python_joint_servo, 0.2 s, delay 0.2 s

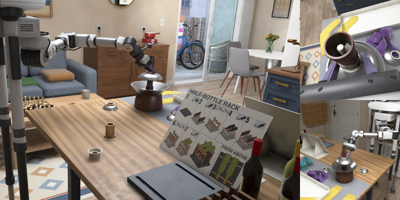R joints -49 96 88 102 122 65 -61, 904 -14 234, 71 0 -71, 0 -100 0, 55. Torso joints 664. Base. Camera -160 -1459 598, 57 77 -29, 81 -58 7
arm.servo_j([-0.863, 1.670, 1.530, 1.774, 2.128, 1.142, -1.064])
arm.gripper.move(0.055)
torso.move(0.664)
base.move(0.000, 0.000, 0.000)

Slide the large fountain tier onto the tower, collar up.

arm.servo_j([-0.866, 1.655, 1.544, 1.781, 2.149, 1.134, -1.074])
arm.gripper.move(0.043)
